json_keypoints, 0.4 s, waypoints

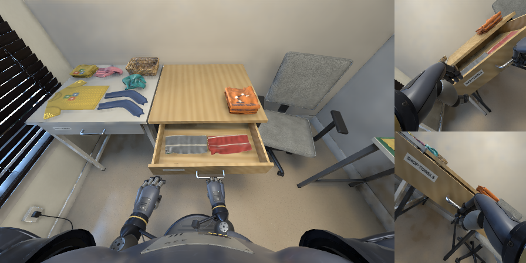R 343 -59 701, 59 7 -81, 80 10 59, 0, tips 15 42 124, 21 52 125, 4 48 124, -12 51 122, -28 53 109. L 282 151 814, 50 -8 -86, -85 14 -50, 42, tips 15 -18 125, 21 -75 125, 4 -75 126, -13 -76 121, -28 -78 109. Base. Head 0 52. Camera 124 0 1408, 62 0 -79, 0 -100 0
{"right": {"points": [272.6, -67.1, 797.7, 335.1, -59.8, 695.1, 351.1, -57.8, 706.9], "thumb": [14.9, 41.6, 124.2], "index": [21.1, 51.9, 125.4], "middle": [4.0, 47.7, 124.2], "ring": [-12.5, 51.1, 121.8], "little": [-28.1, 53.2, 109.3]}, "left": {"points": [221.9, 160.0, 917.9, 255.1, 154.9, 798.6, 308.2, 146.4, 830.0], "thumb": [15.2, -18.0, 124.5], "index": [21.2, -75.3, 125.2], "middle": [3.8, -75.3, 125.8], "ring": [-12.7, -75.8, 121.5], "little": [-27.8, -77.6, 108.9]}, "base": [0.0, 0.0, 0.000], "head": [0.001, 0.909]}

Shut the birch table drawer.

{"right": {"points": [306.4, -67.7, 797.8, 368.5, -59.6, 695.0, 384.5, -57.5, 706.7], "thumb": [15.3, 45.0, 122.6], "index": [20.7, 49.6, 124.2], "middle": [4.1, 48.8, 124.5], "ring": [-12.5, 51.3, 121.8], "little": [-27.9, 53.9, 109.3]}, "left": {"points": [222.3, 159.7, 917.7, 255.3, 154.6, 798.2, 308.8, 146.0, 829.8], "thumb": [15.2, -18.1, 124.5], "index": [21.1, -75.4, 125.2], "middle": [3.7, -75.4, 125.8], "ring": [-12.6, -76.0, 121.2], "little": [-27.7, -77.7, 108.9]}, "base": [-1.1, 0.0, 0.000], "head": [-0.001, 0.908]}
